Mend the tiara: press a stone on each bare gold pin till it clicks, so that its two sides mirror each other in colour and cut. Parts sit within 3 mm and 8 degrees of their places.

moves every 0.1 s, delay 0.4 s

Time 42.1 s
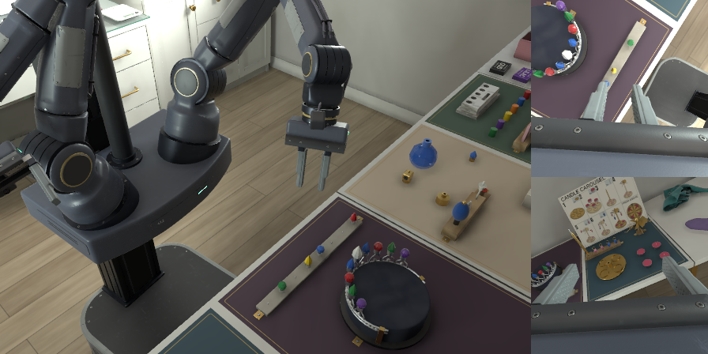C540 R402625375562536430422526443110e412557458 L518645421491594467404500527031e506568513

hold
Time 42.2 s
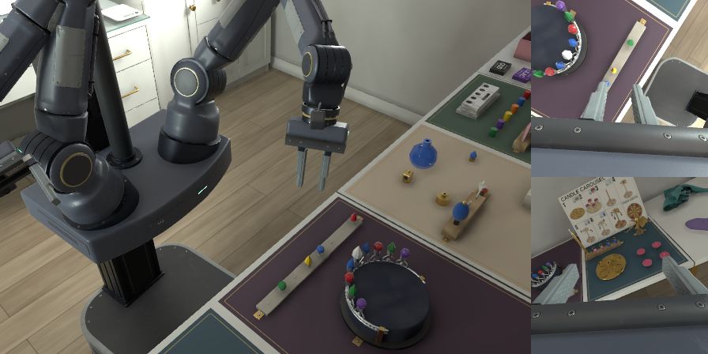C540 R402625375562536430422526443110e412557458 L518645421491594467404500527031e506568513

done
